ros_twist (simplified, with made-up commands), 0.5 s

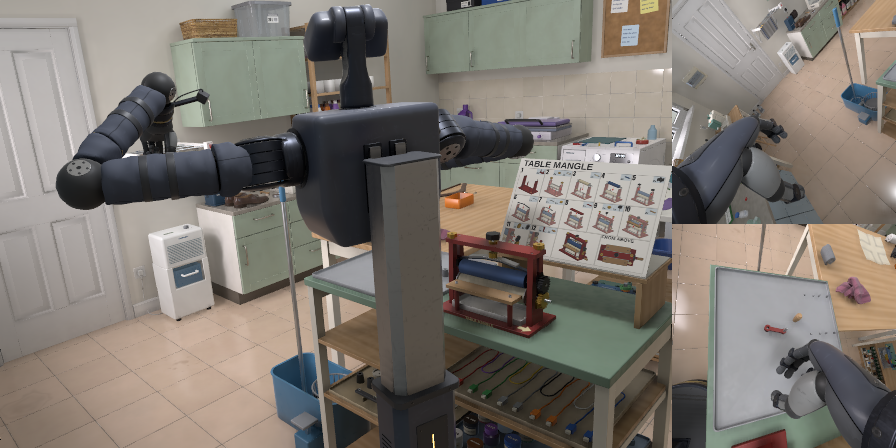R 433 -379 200, -36 24 -90, 85 -32 -42, 26, tips 15 27 124, 23 67 125, 6 69 125, -10 40 66, -21 39 59. L 411 344 513, 0 1 -100, -100 0 0, 75, tips 15 -2 125, 24 -92 125, 6 -92 126, -10 -40 66, -21 -40 59. Base. Camera -983 582 701, 87 -43 -26, -46 -88 -8

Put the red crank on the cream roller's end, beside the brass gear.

right_twist: {linear: {x: 0.172, y: 0.012, z: -0.126}, angular: {x: -0.19, y: -0.43, z: 0.45}}
right_gripper: {position: 0.030}
right_thumb: {thumb_x: -0.001, thumb_y: -0.016, thumb_z: 0.005}
right_index: {index_x: 0.000, index_y: 0.010, index_z: 0.003}
right_middle: {middle_x: 0.000, middle_y: 0.006, middle_z: 0.004}
right_ring: {ring_x: 0.000, ring_y: 0.000, ring_z: 0.003}
right_little: {little_x: 0.001, little_y: 0.000, little_z: 0.003}
left_twist: {linear: {x: 0.000, y: 0.000, z: 0.000}, angular: {x: 0.00, y: 0.00, z: 0.00}}
left_gripper: {position: 0.075}
left_thumb: {thumb_x: 0.000, thumb_y: 0.000, thumb_z: 0.000}
left_index: {index_x: 0.000, index_y: 0.000, index_z: 0.000}
left_middle: {middle_x: 0.000, middle_y: 0.000, middle_z: 0.000}
left_ring: {ring_x: 0.000, ring_y: 0.000, ring_z: 0.000}
left_little: {little_x: 0.000, little_y: 0.000, little_z: 0.000}
cmd_vel: {linear: {x: 0.000, y: 0.000}, angular: {z: 0.000}}
